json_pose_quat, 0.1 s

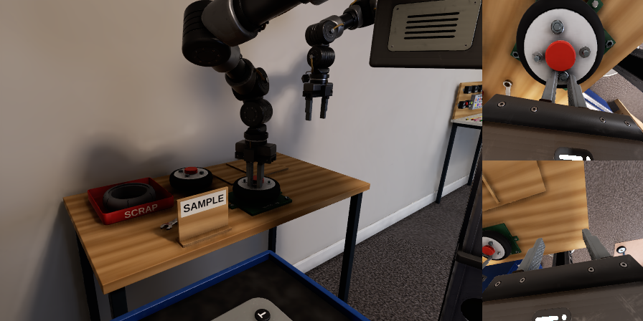R 440 -300 1067, 0 0 -100, -26 -96 0, 70. L 446 73 914, 0 0 -100, -98 -18 0, 19. Base. Camera -46 770 1255, 59 -75 -30, -79 -62 1
{"right": {"position": [0.440, -0.300, 1.067], "rotation": [0.000, -0.991, 0.133, 0.000], "gripper": 0.070}, "left": {"position": [0.446, 0.073, 0.914], "rotation": [0.000, 0.768, -0.641, -0.002], "gripper": 0.019}, "base": [0.000, 0.000, 0.000]}

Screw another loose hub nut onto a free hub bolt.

{"right": {"position": [0.440, -0.300, 1.066]}, "left": {"position": [0.444, 0.073, 0.914], "rotation": [0.001, 0.909, -0.416, -0.002], "gripper": 0.028}}
